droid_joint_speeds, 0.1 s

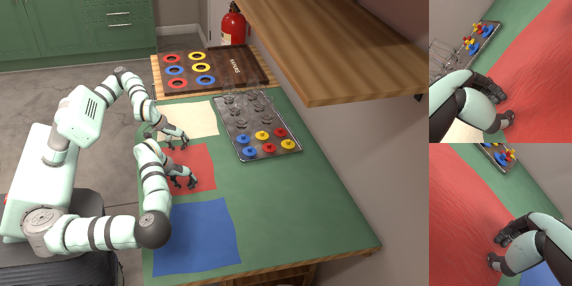R joints 124 51 -75 120 105 -114 134, 549 -21 12, 0 0 -100, 100 0 0, 20, tips 14 29 101, 18 60 104, 4 63 104. L joints 107 82 -61 134 101 -103 111, 544 180 12, 0 0 -100, -100 0 0, 21, tips 14 -28 102, 18 -60 104, 4 -64 104. Torso joints 32. Base. Camera 521 -886 943, 12 75 -65, 99 -16 0

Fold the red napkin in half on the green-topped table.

[0.00, 0.00, 0.00, 0.00, 0.00, 0.00, 0.00, 0.64, -0.021, -0.246, 0.058, 0.008, 0.176, 0.030, 0.000, 0.105, 0.015, 0.00, 0.00, 0.00, 0.00, 0.00, 0.00, 0.00, 0.63, -0.015, 0.239, 0.041, 0.001, -0.153, 0.027, 0.000, -0.089, 0.015, 0.000, 0.000, 0.000, 0.00]
